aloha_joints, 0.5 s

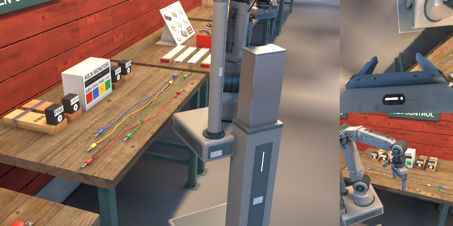R joints 27 -13 -24 112 -6 80 -49, 232 -258 379, 0 0 -100, 0 100 0, 110. Torso joints 518. Base. Camera -1286 877 856, 82 -36 -43, -40 -91 0
[0.463, -0.235, -0.423, 1.960, -0.098, 1.398, -0.860, 1.00, 0.518, 0.000, 0.000, 0.000]

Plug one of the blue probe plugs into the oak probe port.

[0.463, -0.236, -0.423, 1.960, -0.098, 1.398, -0.859, 1.00, 0.518, 0.034, 0.000, 0.010]
